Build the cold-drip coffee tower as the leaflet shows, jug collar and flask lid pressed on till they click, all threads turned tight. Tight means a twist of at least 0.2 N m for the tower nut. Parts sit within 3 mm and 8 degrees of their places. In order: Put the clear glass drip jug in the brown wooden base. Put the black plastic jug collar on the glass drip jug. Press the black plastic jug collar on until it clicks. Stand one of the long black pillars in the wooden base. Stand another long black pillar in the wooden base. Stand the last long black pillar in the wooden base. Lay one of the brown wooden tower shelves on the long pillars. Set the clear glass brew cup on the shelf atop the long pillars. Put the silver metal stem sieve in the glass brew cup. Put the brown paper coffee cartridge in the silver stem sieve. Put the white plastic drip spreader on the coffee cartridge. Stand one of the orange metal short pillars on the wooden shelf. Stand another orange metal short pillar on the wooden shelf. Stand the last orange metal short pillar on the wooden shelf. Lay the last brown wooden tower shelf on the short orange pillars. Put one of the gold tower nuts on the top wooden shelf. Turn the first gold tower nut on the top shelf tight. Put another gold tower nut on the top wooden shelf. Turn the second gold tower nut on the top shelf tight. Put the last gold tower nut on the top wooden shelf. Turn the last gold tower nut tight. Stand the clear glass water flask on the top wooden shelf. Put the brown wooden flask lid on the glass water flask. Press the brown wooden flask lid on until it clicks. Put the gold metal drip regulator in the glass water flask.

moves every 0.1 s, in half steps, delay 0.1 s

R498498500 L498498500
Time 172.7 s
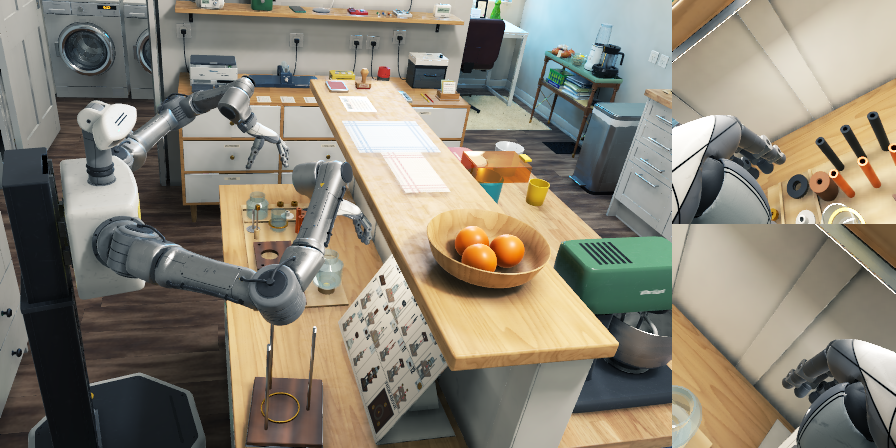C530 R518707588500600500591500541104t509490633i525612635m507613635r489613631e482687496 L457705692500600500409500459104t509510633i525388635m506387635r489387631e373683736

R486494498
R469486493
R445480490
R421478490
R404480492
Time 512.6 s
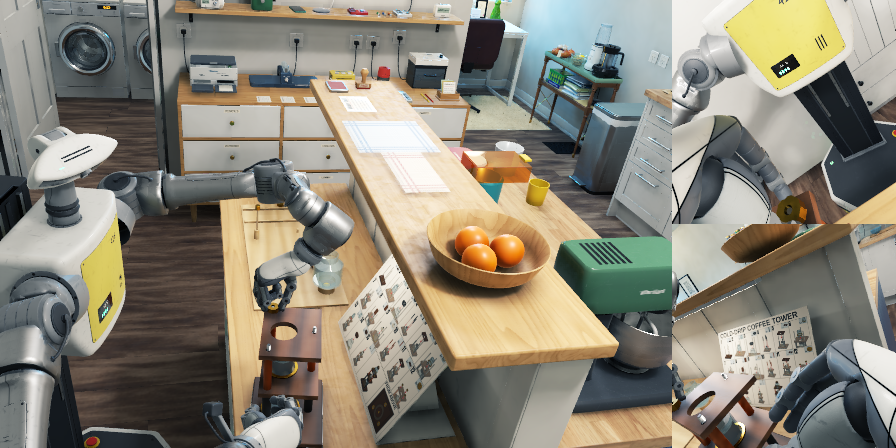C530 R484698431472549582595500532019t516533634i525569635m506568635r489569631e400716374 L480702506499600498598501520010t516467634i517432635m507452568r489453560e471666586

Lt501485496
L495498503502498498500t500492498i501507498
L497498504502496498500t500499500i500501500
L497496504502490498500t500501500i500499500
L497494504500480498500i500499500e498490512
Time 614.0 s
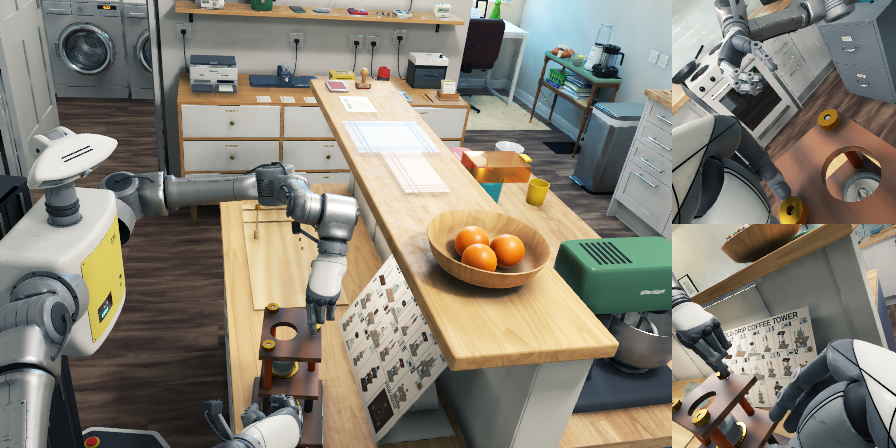C530 R484698431472550582595500532019t516533634i525569635m506568635r489569631e400716374 L504700492500600502502498600016t515472634i516427636m507451568r489453560e471671594

L496498501498388498500m500501506r500502505
L496498501498388498500r500501506
L498498502498386498500m499500506r500501506
L498498502500386498500m500500503r500501506
L498498500503386496500m500500502
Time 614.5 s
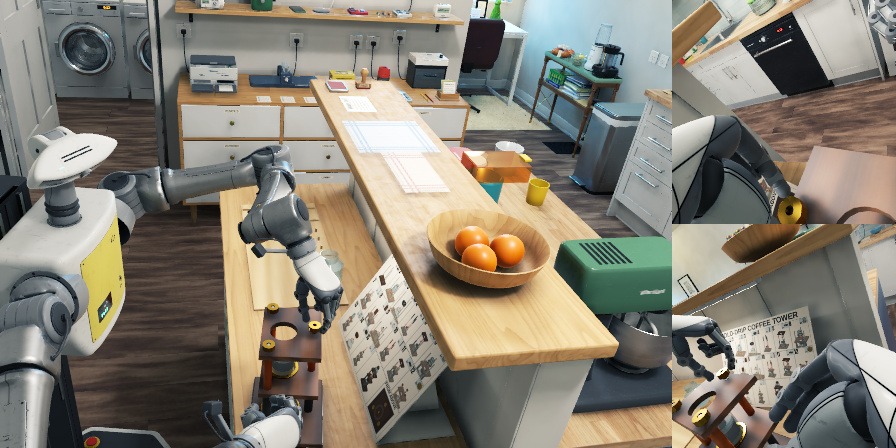C530 R484698431472550582595500532019t516533634i525569635m506568635r489569631e400716374 L504700492499600500416499554018t515473634i517425636m507452574r489455566e469661595

L498498500503386496500m500500502r500501503
L498500500502388498500m500500502e480438390
L498504502504388499500m500500502e457400382
L497500506504396499500m500500502e445398382
L495496503503436496500m500500502
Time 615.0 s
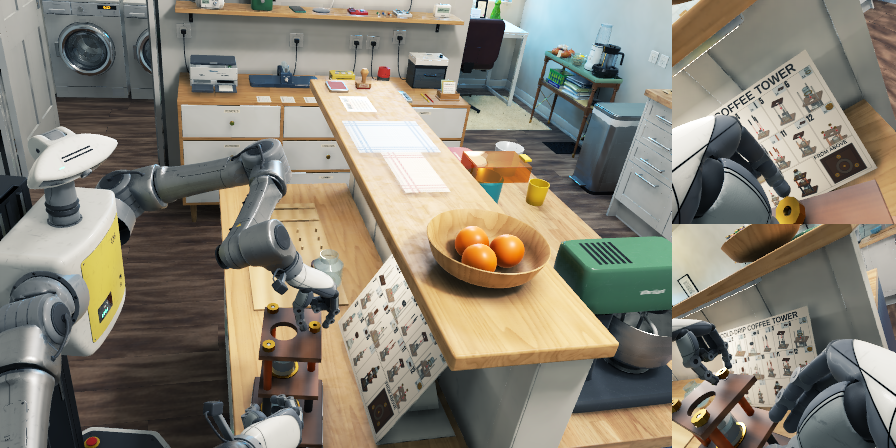C530 R484698431472550582595500532019t516533634i525569635m506568635r489569631e400716374 L504701492499600499410498456018t515473634i517425636m507453577r489456571e466646570

L497494504502476498500m500500502e483482465
hold
hold
L498496502500504498500t500498500i499503500
L498496502500506498500t501495500i500505500
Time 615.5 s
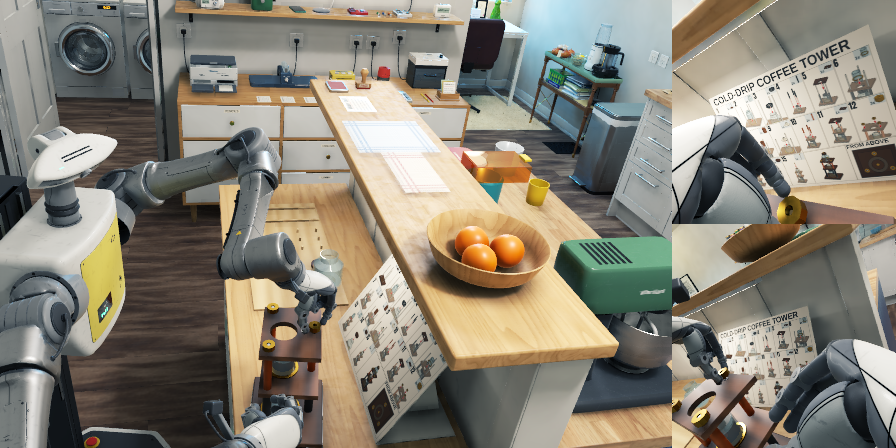C530 R484698431472550582595500532019t516533634i525569635m506568635r489569631e400716374 L504701492499600500426500433018t515473634i517425636m507453579r489456571e461638561

L497498504i500506500
L497500504500502500500t501496500i501506500
L499498504500502500500t500501500i500506500
L498498502500504500500t500497499i500504499
L498498502t501491497i501508497m500500498r500500498
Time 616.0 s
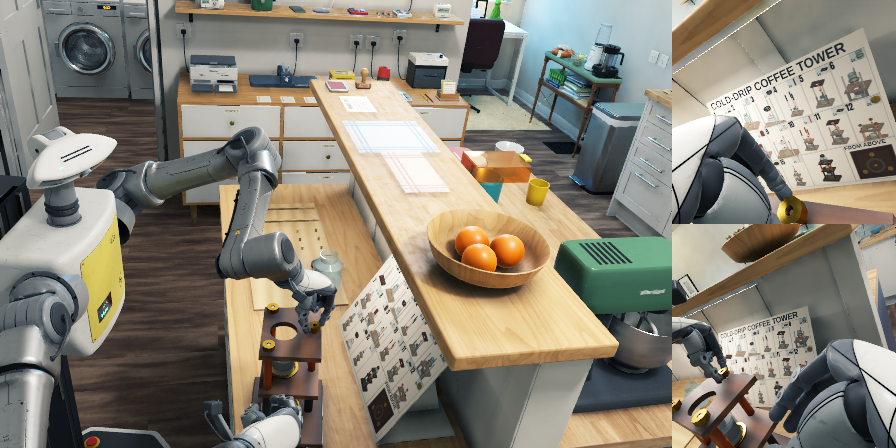C530 R484698431472550582595500532019t516533634i525569635m506568635r489569631e400716374 L504701492500600501424500435012t515470634i517431636m507453579r489456571e461638562

L498498502500510500500t501484496i502513495m500500496r500500497
L498498502500546500500t501484496i502514495r500500497
L497498504498586500500t501485496m500500497r500500497
L497498506498606502500t501486496m500500497r500500497e517514604
L497498504498612502500t501486496m500500497r500500497
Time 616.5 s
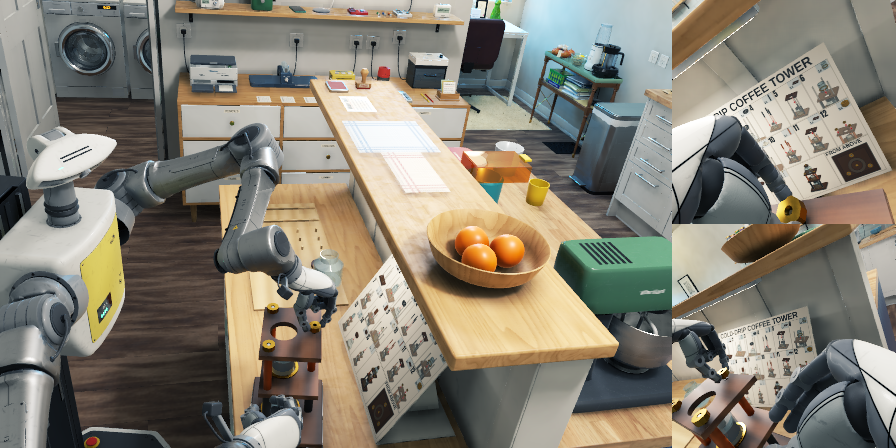C530 R484698431472549582595500532019t516533634i525569635m506568635r489569631e400716374 L504701492500600501407500463009t516468634i516432635m507453576r489456568e462639571

L498498502498612500500t501486496m500500497r500500497
L497498504498612500500t501486496m500500497r500499497e510542593
L497498504498612502500t501486496i503515495m500500497r500499497
L497498504498612502500t501487496m500500497
L497498504496610501500t501487496m500500497r500499498
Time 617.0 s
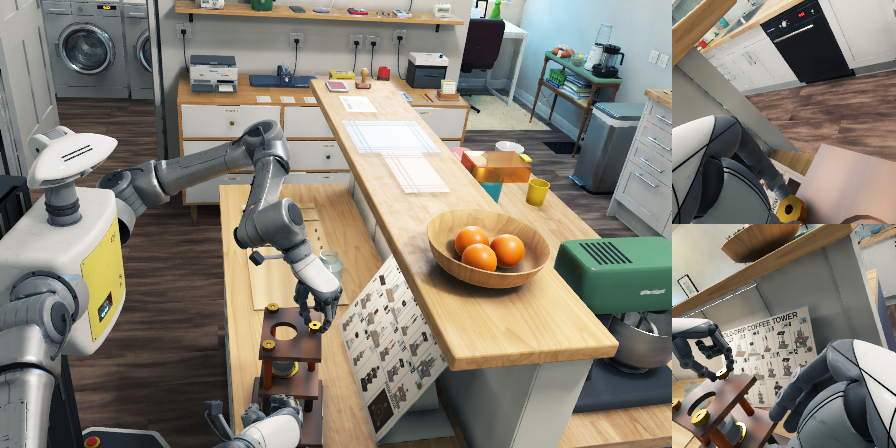C530 R484698431472550582595500532019t516533634i525569635m506568635r489569631e400716374 L504701492500600502420499560009t516467634i516431635m507452571r489456563e465647595

L497498504498608502500t501487496m500499498
L497498504498608502500t501488496i502516495r500499499
L498498502497608504500t501488497r499499499
L497496504499608504500t501488497
L495496503499608504500t500488497
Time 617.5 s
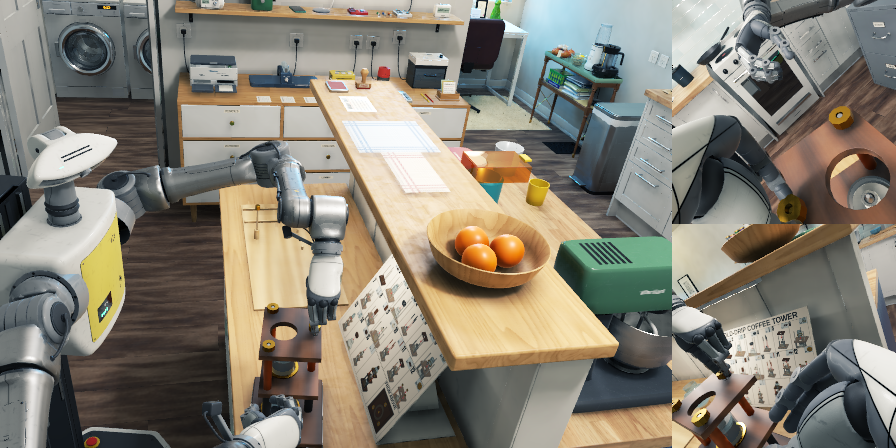C530 R484698431472550582595500532019t516533634i525569635m506568635r489569631e400716374 L504701492502600500507500600009t516467633i517431635m507451568r489454560e469661595

L494498501500578502500t500488497e507518414
L493498503502534502500t500488497
Lt500487496
Lt500487496
Lt500489497i502514496
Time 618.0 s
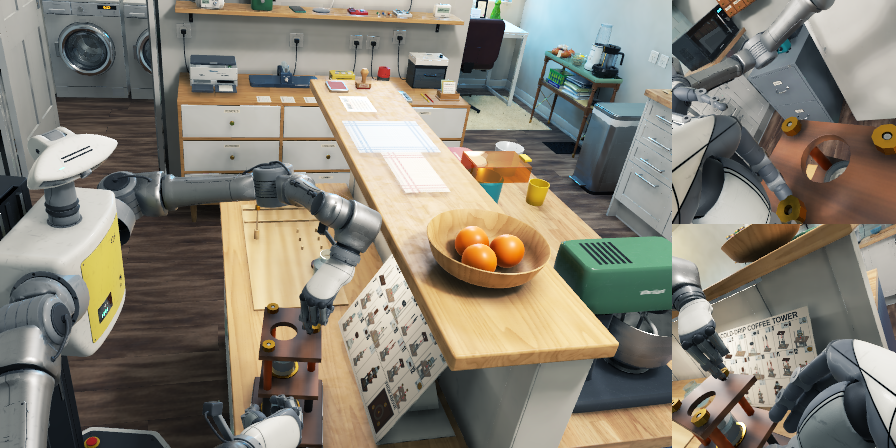C530 R484698431472550582595500532019t516533634i525569635m506568635r489569631e400716374 L504701492501600499557500582010t516467634i517431635m507451568r488454560e472666581

L495498503500498500500t500496499i501506499
L495496503500494500500t500501500i500499500
L495494503500486502500
L497494504500478502500t500501500
L498494502500448500500t500501500i500499500
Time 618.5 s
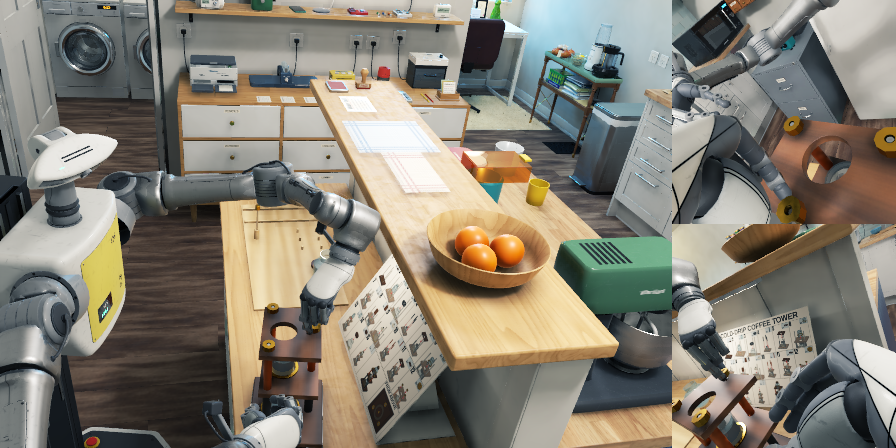C530 R484698431472550582595500532019t516533634i525569635m506568635r489569631e400716374 L504701492500600500553500585012t515468634i516429636m507451568r488454560e472666583

L498494502500412498500t500502500i500498500
L495494503500394500500t499503500i500497500e478444576
L493496503498392500500
L496498501498394498500m500501505r500502505
L496500501498396498500t500501500m499501506r501501506
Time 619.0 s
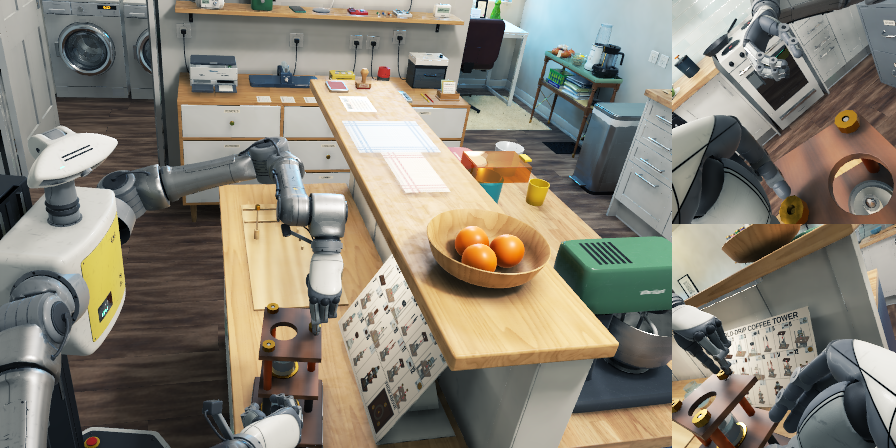C530 R484698431472550582595500532019t516533634i525569635m506568635r489569631e400716374 L504700493500600501482499598016t515471634i516426636m507451568r488454560e467655598

L496498501498396498500t500501500m499500506r500500507
L498498502498392498500m499501507r500501506
L498498502498388498500r500501505e491456428
L498500500500386498500m500501504r501502503
L498500500502386498500m500500502e486462391
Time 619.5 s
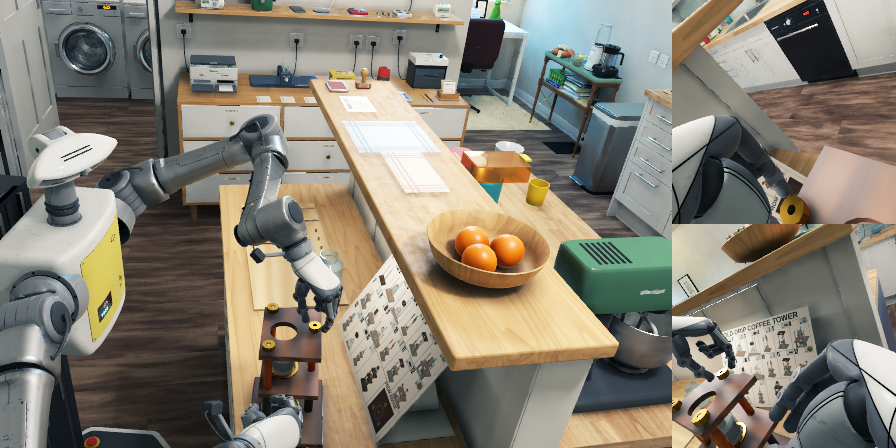C530 R484698431472550582595500532019t516533634i525569635m506568635r489569631e400716374 L504700493499600500409499540017t515472634i517425636m506453578r489456569e463641592

L498502500502388498500r500500501
L498502502503412496500m500499501
L495500503505454497500
L497498506
L497498506502498500500
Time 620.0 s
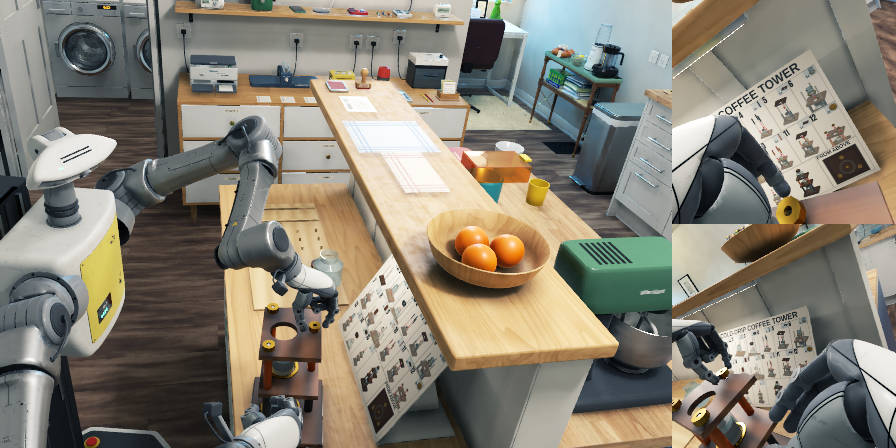C530 R484698431472549582595500532019t516533634i525569635m506568635r489569631e400716374 L504701492500600500408500462017t515473634i517425636m507453580r489456571e460635570

hold
Lt501497500i500504500
L498500500500502500500t501496500i500506500
Lt501496500i500506500
L497498504500504500500t501496500i500506499
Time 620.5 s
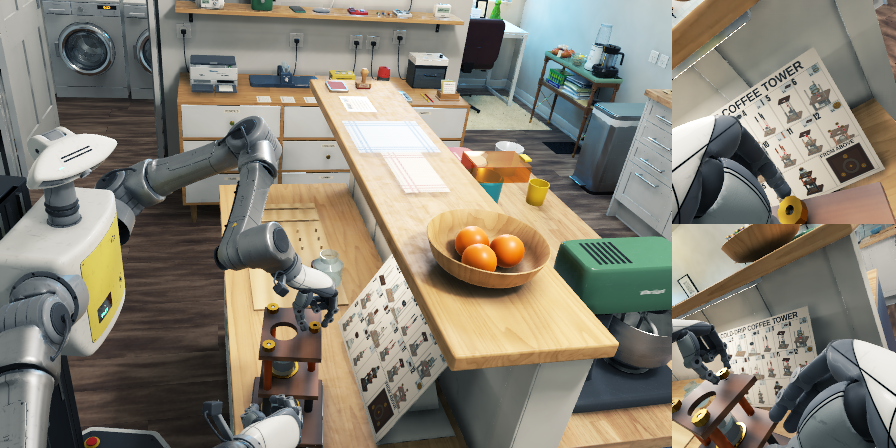C530 R484698431472550582595500532019t516533634i525569635m506568635r489569631e400716374 L504701492500600500408500462014t515470634i517428636m507453580r489456571e460635569

Lt500501500i500502499
Lt500495499i500507498r500500499
L496498501500502500500t501489497i502512497m500500497r500500497
Lt501485496i502516496
L495498503498524500500t501486496m500500496r500500497
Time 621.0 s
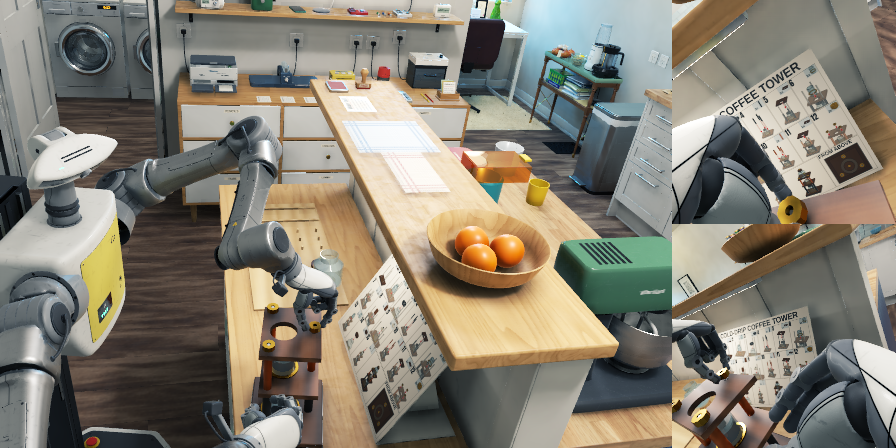C530 R484698431472550582595500532019t516533634i525569635m506568635r489569631e400716374 L504701492500600501407500464010t515468634i516432635m507453579r489456570e460635570

L498498502498562500500t501486496i502516495m500500497r500500497e509510560
L497498504500594500500t501487496m500500497r500500497
L495498503500608500500t501487496m500500497r500500497
L495500503498612502500t501487496m500500497r500499497e514542593
L495498503498614502500t501487497m500500497r500499497
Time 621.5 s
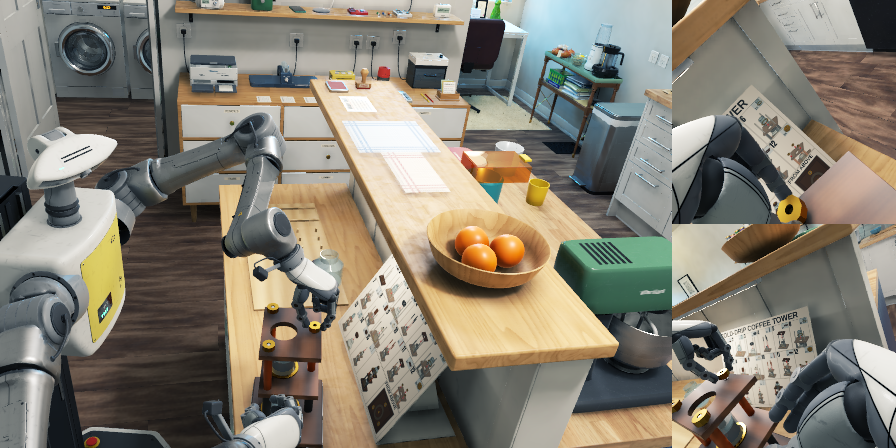C530 R484698431472550582595500532019t516533634i525569635m506568635r489569631e400716374 L504701492500600502402500522009t516467634i516432636m507453574r489456565e462639586

L495498503498610502500t500487497m500500497r500499497
L497498504496606501500t500488497m500500497r500499497
L498498502496604501500t500488496m500500497e522570513
L496498501498606502500t500488496m500499498r500499499e533592483
L496498501500608502500t500488496i503517494m500499498r500499499
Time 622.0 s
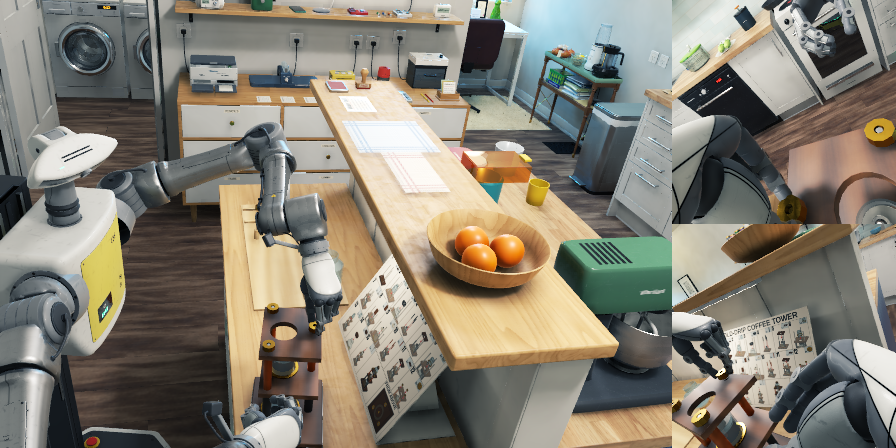C530 R484698431472550582595500532019t516533634i525569635m506568635r489569631e400716374 L504701492501600501464499593009t516467634i516431636m507452569r489455561e466651599

L495498503500610502500t500488496
L495498503500612502500t500488497i503517495
L495498503500614502500t500488497e507520372
L495498503500600500500t500487496
L495498503502558500500t500487496
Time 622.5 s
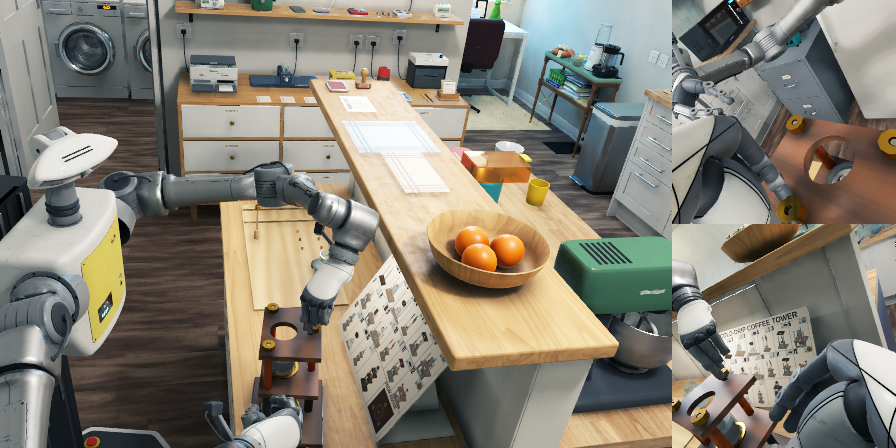C530 R484698431472550582595500532019t516533634i525569635m506568635r489569631e400716374 L504701492500600499560501580010t516467634i517432636m507451567r489454560e472667580

Lt500486496
L497498506502502498500t500485496i502514495
L497498506t500485496
Lt500490497i501510497
L497498504502496498500t500498500i501502500e497492495
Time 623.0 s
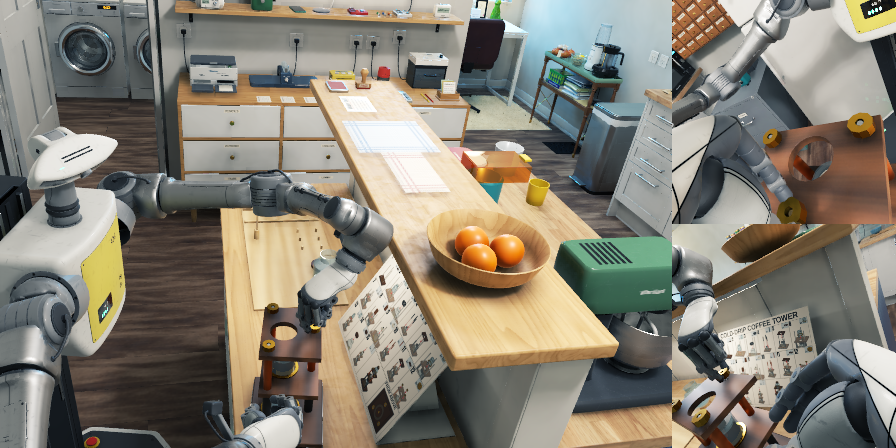C530 R484698431472550582595500532019t516533634i525569635m506568635r489569631e400716374 L504701492499600499579501562010t515468634i516433635m507452567r489454560e471667570

L497496504502484498500t500501500i500499500
L497494504500458498500
L499494506500432498500t500500499i500499500
L499494506500408498500t500500499i500499500e495478596
L499494504498394498500t499503500i500497500
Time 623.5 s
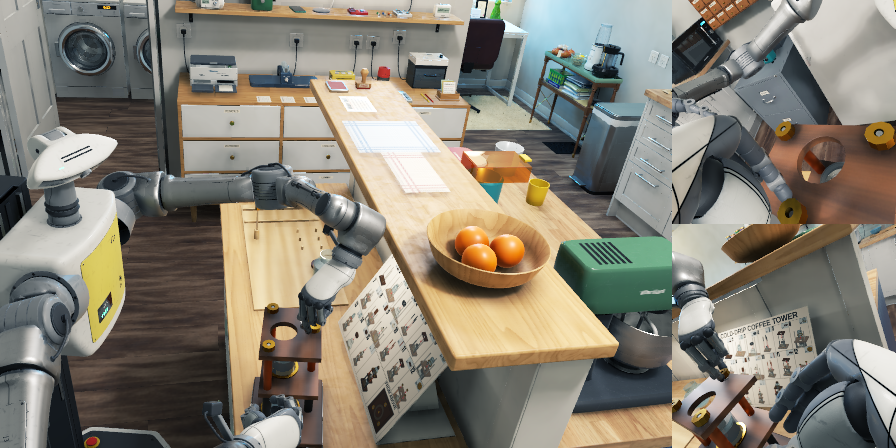C530 R484698431472550582595500532019t516533634i525569635m506568635r489569631e400716374 L504701492500600501559500581013t515470634i517430636m507451567r489454560e471665580

L497496504498390498500i500497499e477442587
L498496502496392497500t500502500
L496498501496394497500
L496498501496396497500i500499500m500501503r500501502
L496498501496396497500m500501506r500501506e476434482
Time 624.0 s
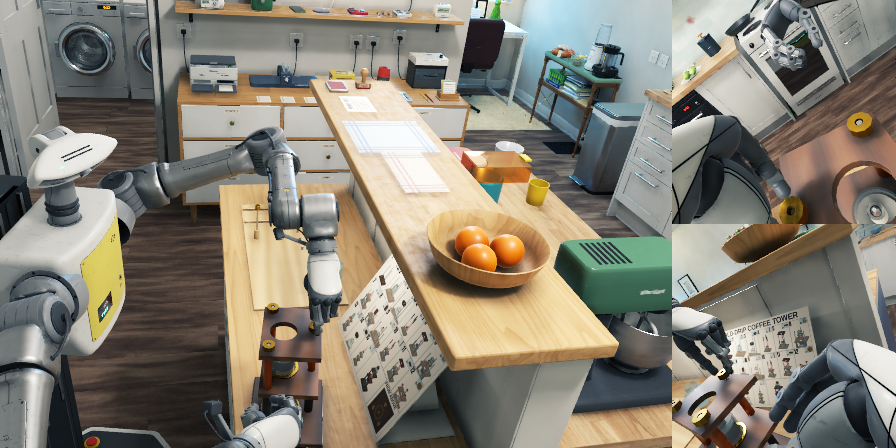C530 R484698431472550582595500532019t516533634i525569635m506568635r489569631e400716374 L504700492499600502467498595018t515473634i517427635m507451567r489454560e465649598

L496498501498394498500m500500507r500501507
L496498501498390498500m500500507r500501506
L496498501501388496500m500500503r500501505e487458413
L498498500501388496500m500500502r500502504
L498498500501388496500m500500502r500501503e481470384
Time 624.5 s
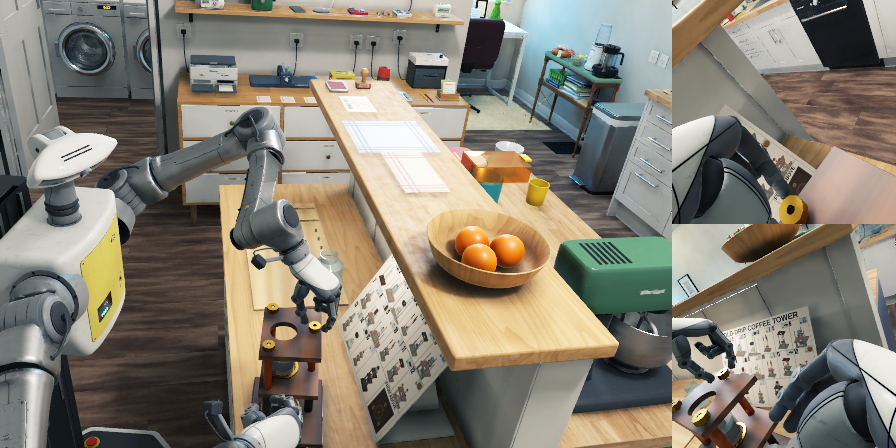C530 R484698431472550582595500532019t516533634i525569635m506568635r489569631e400716374 L504700492498600500403498526017t515473633i517426635m507453576r489456568e461635587

L498500502503386496500
L495502503503390496500m500500502
L496502501502424498500m500500502
L498500502502466498500
Lm500500502
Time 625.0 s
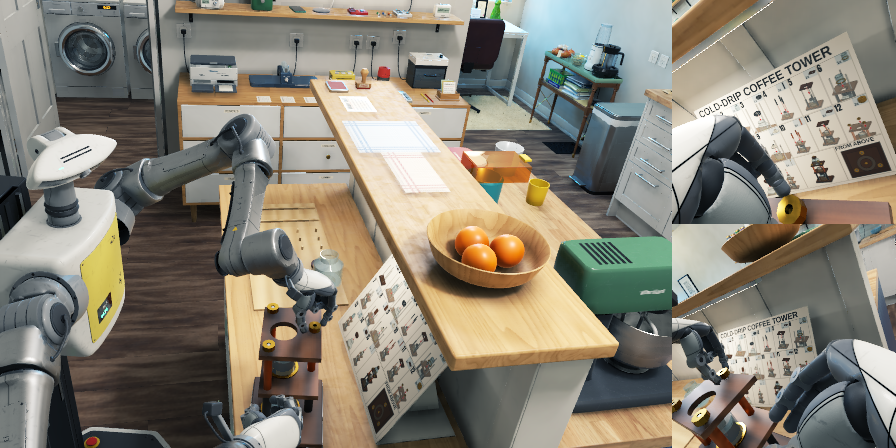C530 R484698431472549582595500532019t516533634i525569635m506568635r489569631e400716374 L503701492499600499421499439017t515473633i517426635m507453578r489457571e457632561

hold
Lt500501500
Lt500498501i499503500
Lt500497501
Li500504500
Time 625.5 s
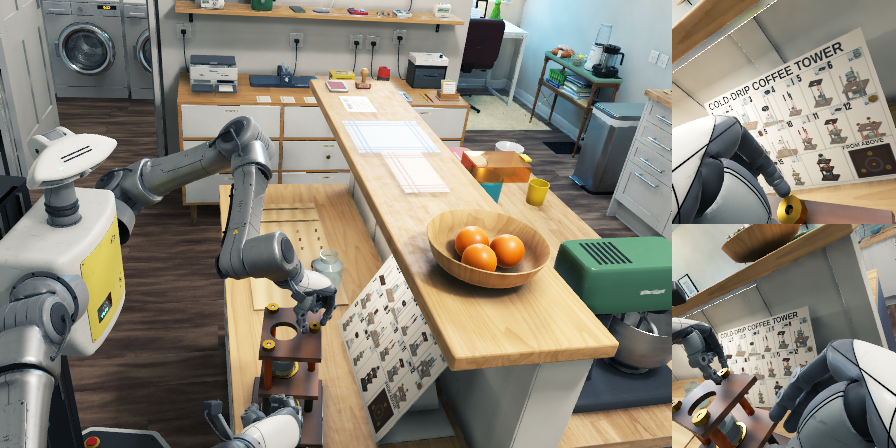C530 R484698431472550582595500532019t516533634i525569635m506568635r489569631e400716374 L504701492500600500423500436017t515473634i517426635m507453580r489457571e456632560

Lt501495500i501504500
L497498504500502500500t501495500i501504500
Lt501495500i500504500
L497498504500502500500t500496499i500503499
L497498504500506500500t501491497i501509497m500500497r500500498
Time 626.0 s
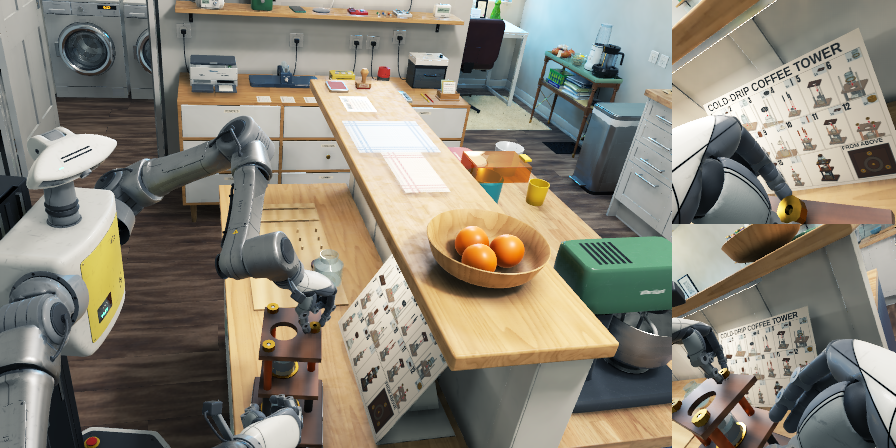C530 R484698431472550582595500532019t516533634i525569635m506568635r489569631e400716374 L504701492500600500423500437011t515468635i517430636m507453580r489457571e457632560

L498500502500536500500t501485495i502514495r500500497e504496527
L498498502498574500500t501485495m500500496r500500497
L497498504498598500500t501485496i502514496m500500497r500500497
L497498504498608500500t501486496m500500497r500500497e520522606
L497498504498612500500t501486496m500500497r500500497
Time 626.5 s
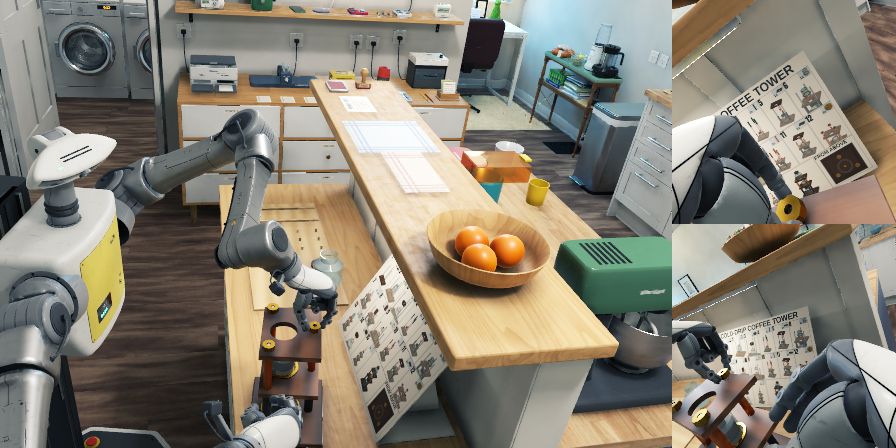C530 R484698431472550582595500532019t516533634i525569635m506568635r489569631e400716374 L504701492500600501403500477009t516467634i516431635m507453576r489456568e459631573

L497498504498612502500t501486496m500500497r500499497e517540602
L497498504498612502500t501486496m500500497r500499497
L498498502496612501500t500486496m500500497r500499497
L498498502496608501500t500487496m500500497r500499497
L498498502496602501500t500487496m500500497e523568520
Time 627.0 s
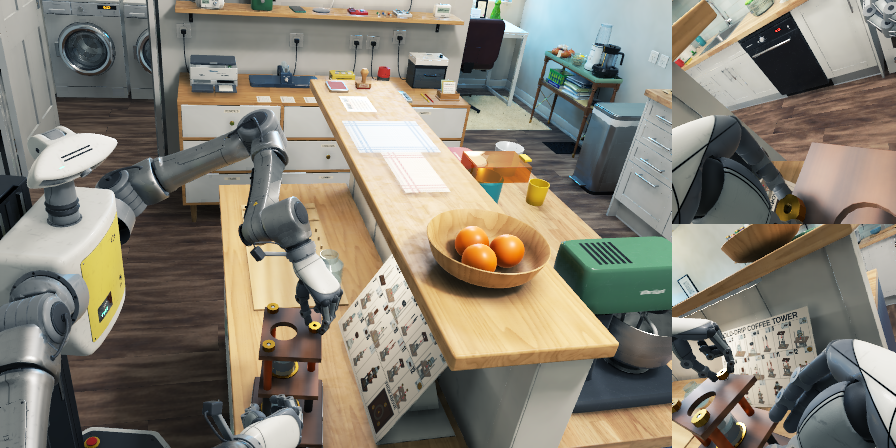C530 R484698431472550582595500532019t516533634i525569635m506568635r489569631e400716374 L504701492500600502430499571009t516466634i516431635m507452572r489455563e462641596

L498498502498600502500t500487496m500499497r500499498e535594495
L498498502500604502500t500487496r500499499
L498498502500608502500t500486496
L496498501500612502500t500487496r500499500
L496498501499594504500t500487496i503515495
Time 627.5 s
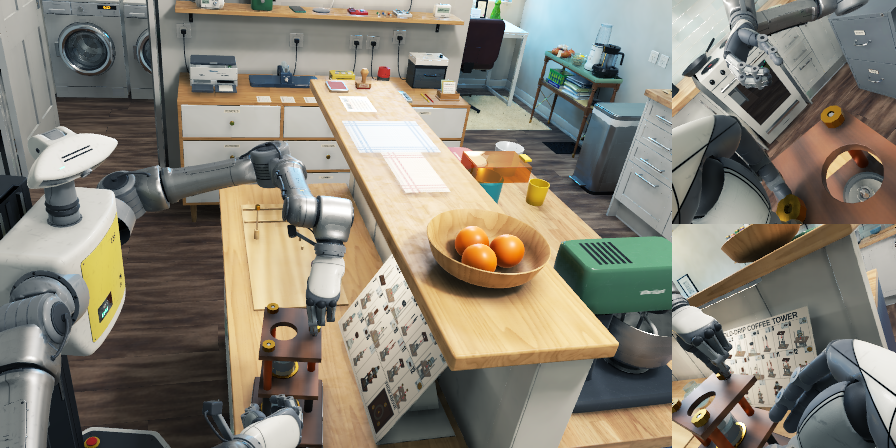C530 R484698431472550582595500532019t516533634i525569635m506568635r489569631e400716374 L504701492501600501516499599009t516466634i516431635m508451568r489454560e470661593

L494498501499550504500t500487496
Lt500487496
Lt500485496i502514496
Lt500485496
Lt500492498i501508498
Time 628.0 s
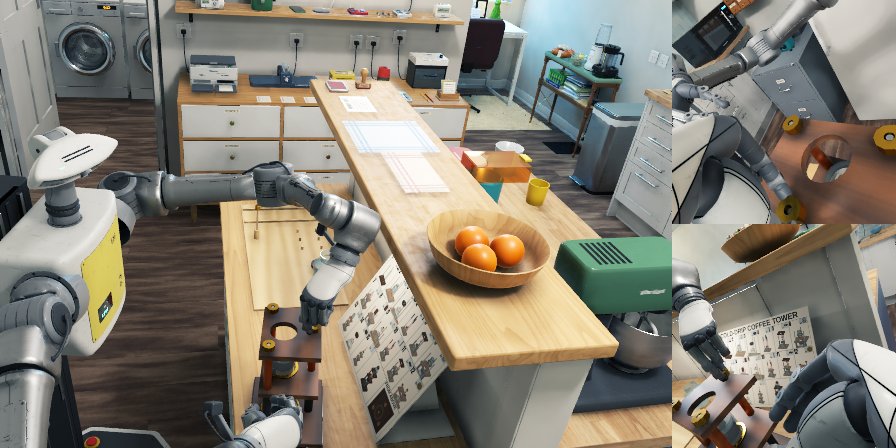C530 R484698431472550582595500532019t516533634i525569635m506568635r489569631e400716374 L504701492500600499555501583010t516467634i517432635m508451568r489453560e472666582

L495496503500496500500t500499500i500501500
L495496503500490500500t500501500i500499500e500492502
L495494503500480500500
L497492504500458500500t500501500i500499500
L498494502500424500500
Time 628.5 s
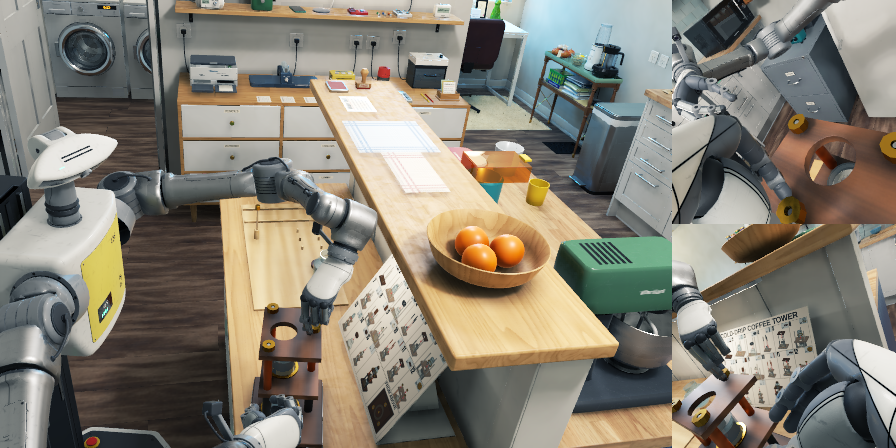C530 R484698431472550582595500532019t516533634i525569635m506568635r489569631e400716374 L504701492500600500545500589013t515469634i517430635m508451568r489453560e471665584

L497496504500400500500t500502500i501498500e479444572
L495496503498394500500
L495496503498396500500
L496498501498398500500
L496498499498398498500t500501500i499500500m500501502r500501502
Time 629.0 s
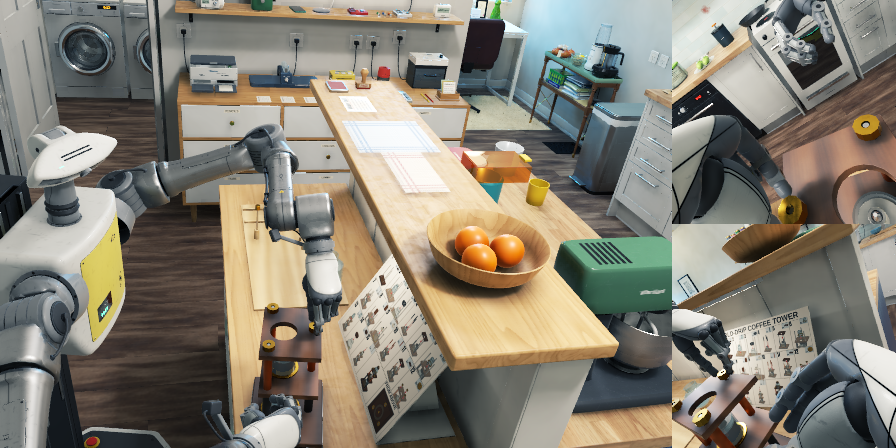C530 R484698431472550582595500532019t516533634i525569635m506568635r489569631e400716374 L504700493499600501460499591016t515471634i518427635m507451568r489453560e465650599

L496498499498394498500
L498498502500390498500t500501500m500501506r500502505e488452433
L498500502500386498500t500501500i500499500m499501507r500502507
L498500500503386496500i500499500m499500507e486462393
L498502500503388496500m500500502r500501505
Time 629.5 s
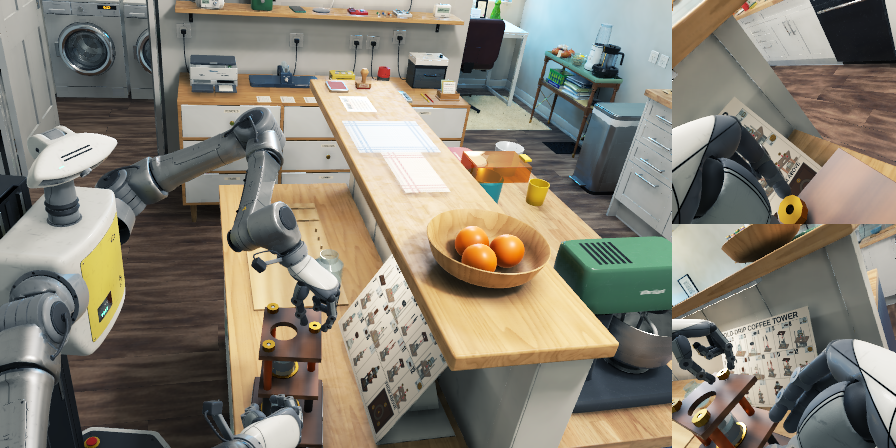C530 R484698431472550582595500532019t516533634i525569635m506568635r489569631e400716374 L503701492499600499401499517016t515472634i517427635m507453575r489456567e461636588

L498502502502394498500i499500500m500500502e483482384
L497500504504432499500m500500502r500500502
L497498504504474499500
L497498504m500500502r500500501
Lm500500502
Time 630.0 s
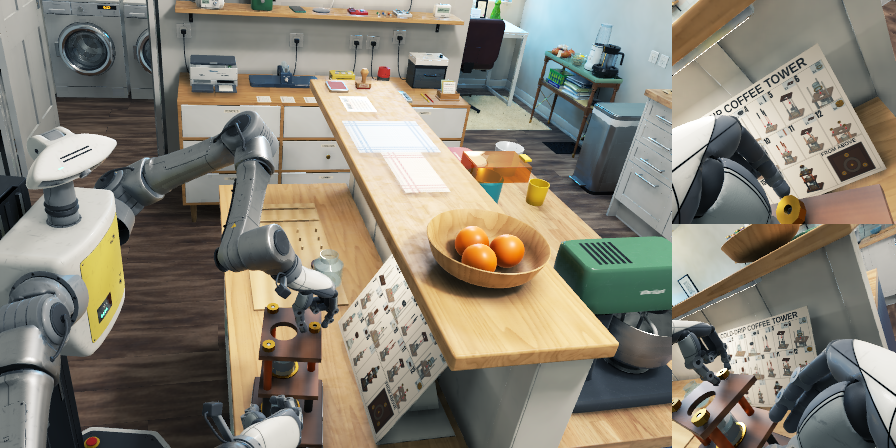C530 R484698431472550582595500532019t516533634i525569635m506568635r489569631e400716374 L504701492500600500409500458017t515472634i516426635m507453578r489456571e458631568

Lt500498500i500502500
L496498501500502498500t501495500i500505500
L498498502500504500500i500505500
L497498504500504500500t501496500i500505500
Lt501496500i500501500
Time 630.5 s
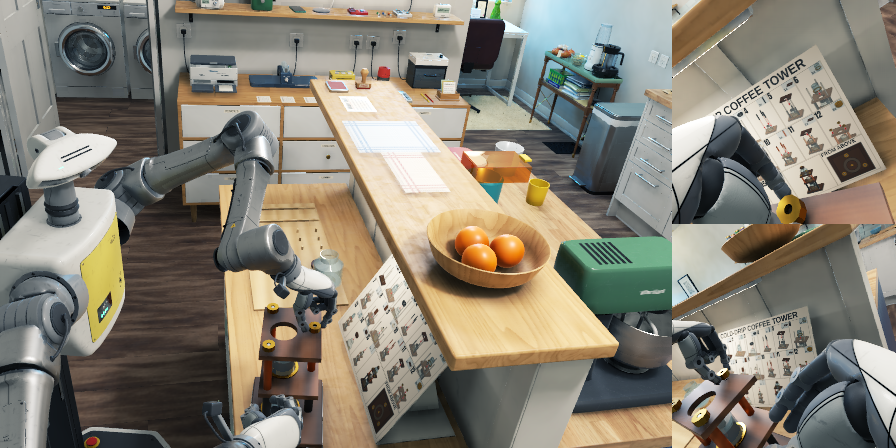C530 R484698431472550582595500532019t516533634i525569635m506568635r489569631e400716374 L504701492500600500409500459011t515469634i516429636m507453580r489456571e458631567

L498498502500502500500t500496499i501506499
L498498502500504500500t501490497i502511497m500500497r500500497
Lt501486495i502516495
L498498502498508500500t501486496m500500496r500500497
L498498502498542500500t501485496i502516495m500500497r500500497
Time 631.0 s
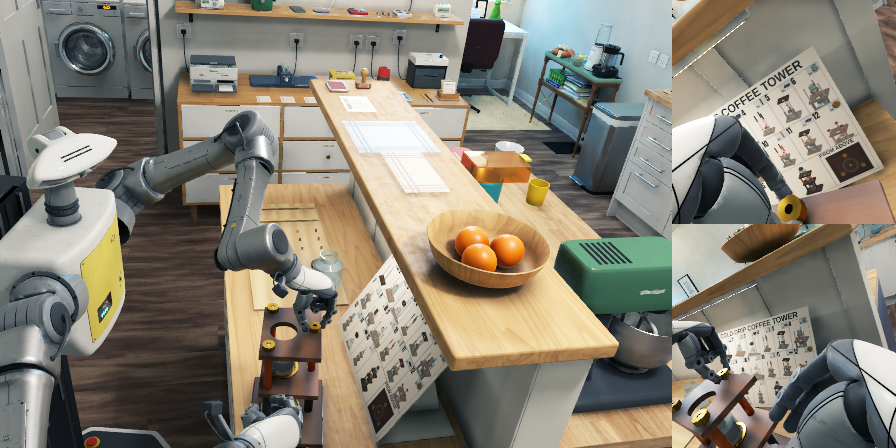C530 R484698431472550582595500532019t516533634i525569635m506568635r489569631e400716374 L504701492500600501408500462009t516467634i516431635m507453577r489456568e458631568

L497498504500578500500t501485496m500500497r500500497
L497498504500600500500t501485496m500500497r500500497e516526595
L498498502498608502500t501485496m500500497r500499497
L498498502498612502500t501485496m500500497r500499497e514544593
L497498504498612502500t501486496m500500497r500499497
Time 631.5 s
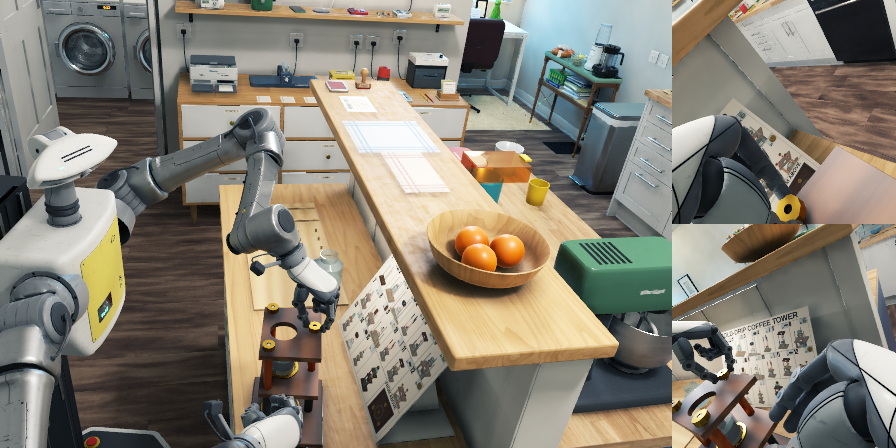C530 R484698431472550582595500532019t516533634i525569635m506568635r489569631e400716374 L504701492500600501407499538008t516467634i516431635m507453572r489456564e461636587

L495498503496606501500t501485496m500500497r500499497
L498498502496602501500t501486496m500499497
L496498501498602502500t501486496r500499499e532584505
L496498501498604502500t501486496m500499499r500499499
L498498502498608502500t501486496
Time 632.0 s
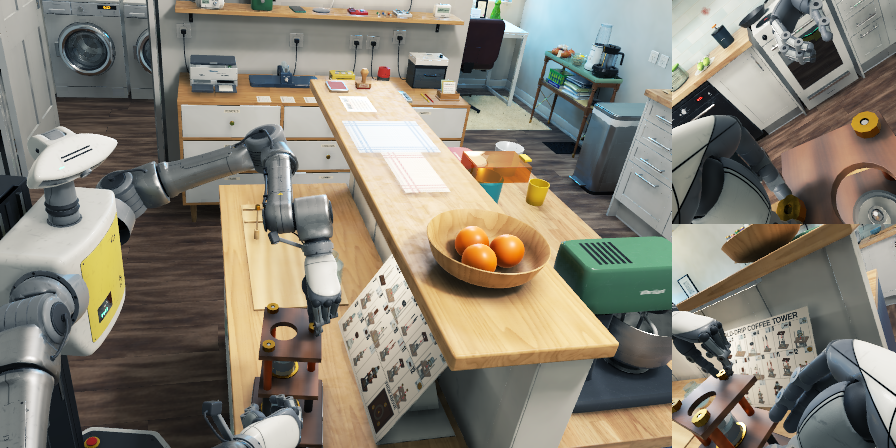C530 R484698431472550582595500532019t516533634i525569635m506568635r489569631e400716374 L504701492501600501478499598009t516466634i516431635m507452568r489454561e465650599

L496498501500610502500t501486496
L496498501500612502500t501486496
L496498501502612502500t501486496e506524367
L494498501502586502500t501486495e495496384
L494496501502542500500t501486496
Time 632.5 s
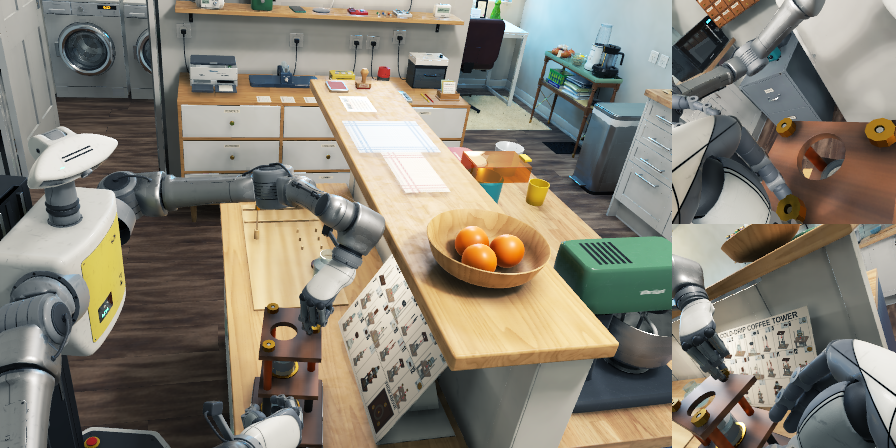C530 R484698431472550582595500532019t516533634i525569635m506568635r489569631e400716374 L504702492500600499569501572009t516467634i516431635m507452568r489454560e472666579

Lt501485495
Lt501484496i502514496
Lt501485496
L495498503502498500500t500493498i501507498
L495498503502494500500t500501500i500501500
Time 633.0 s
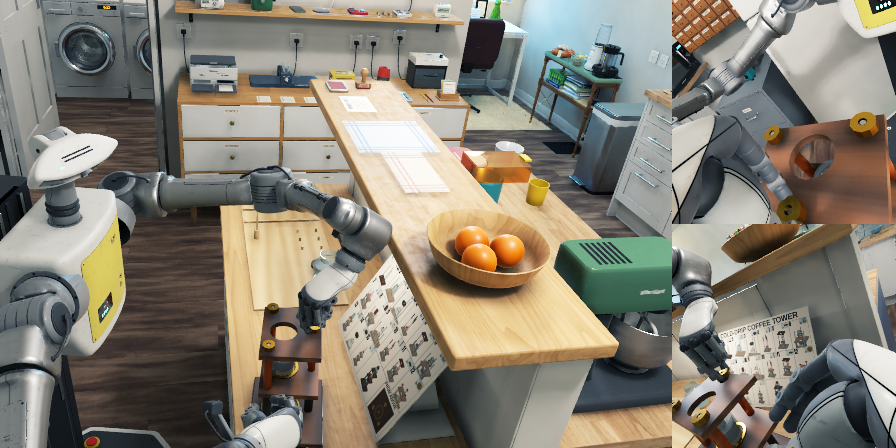C530 R484698431472550582595500532019t516533634i525569635m506568635r489569631e400716374 L504702492500600499576501565010t516467634i516432635m507452568r489454560e471665572

L495496503502476500500i500499500
L497494504500448498500t500501500
L497492504500420498500i500499500e497482587
L497492506500400500500t500501500i500499500e487462599
L497494504498390500500t500503499i500496499e476440591
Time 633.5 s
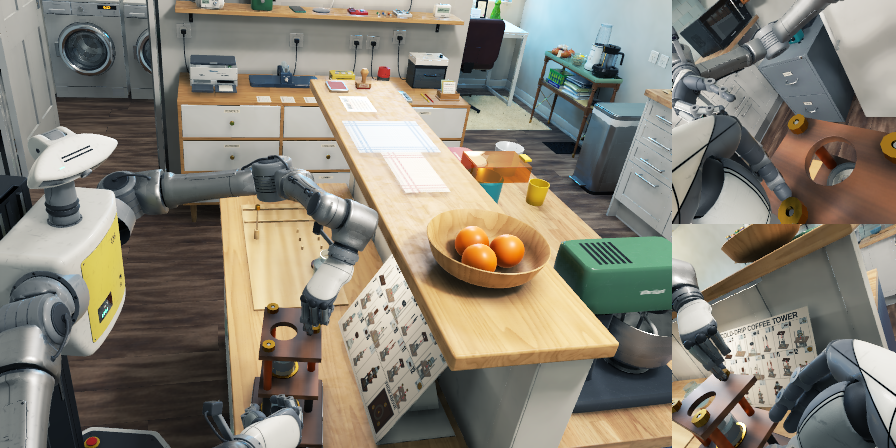C530 R484698431472550582595500532019t516533634i525569635m506568635r489569631e400716374 L504701492500600501541499591013t515470634i516429636m507452568r489454560e471663583

L497496504498390498500
L496498501496394497500t500502500e460404536
L496498501496398497500i500499500m500501505r500502505
L495498503498400498500m500502508
L495498503498396498500m500502508r500501506e473434462
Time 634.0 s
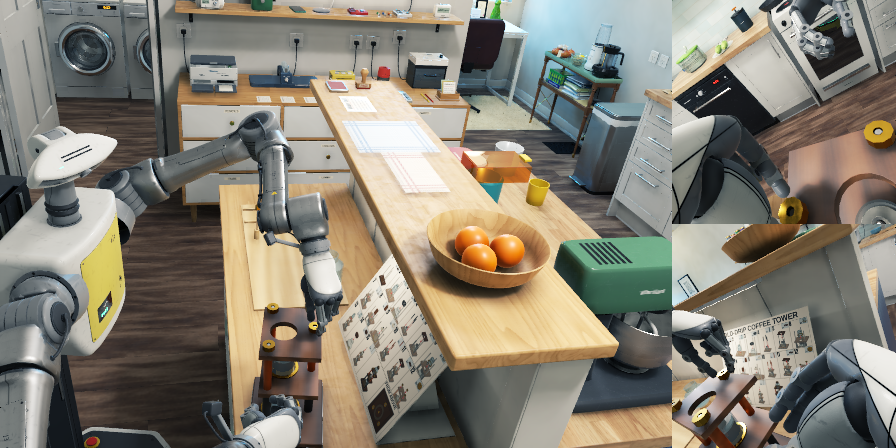C530 R484698431472549582595500532019t516533634i525569635m506568635r489569631e400716374 L504700492499600501449499586018t515473634i516426635m507453571r489455562e462641598

L498498502498394498500m499500507r500501506
L498498500498392498500m499499504r500501506e482456418
L498500500500388498500m500500502
L498498502503386496500m500499502e478468381
L500498502503386496500r500500501
